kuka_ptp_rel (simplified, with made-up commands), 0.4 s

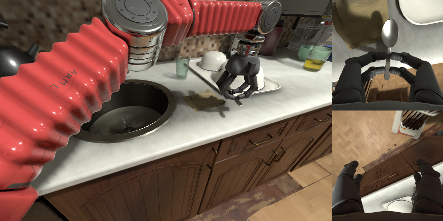R joints 150 49 -105 101 125 -105 -52, 461 -255 1062, -1 0 -100, -26 96 0, 126, tips 18 -74 147, 18 74 147, -18 74 147, -18 -74 146. L joints 127 -2 -117 45 126 -89 161, 667 9 919, 0 1 -100, 50 -87 -1, 3, tips 18 11 130, 18 -8 131, -18 -12 130, -18 12 131. Torso joints 247. Camera 170 37 1182, 73 34 -59, 42 -91 0

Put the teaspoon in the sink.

L: PTP_REL {A1 4.58, A2 15.34, A3 -1.28, A4 19.04, A5 -2.37, A6 3.98, A7 1.38}
L: GRIP(0.0)
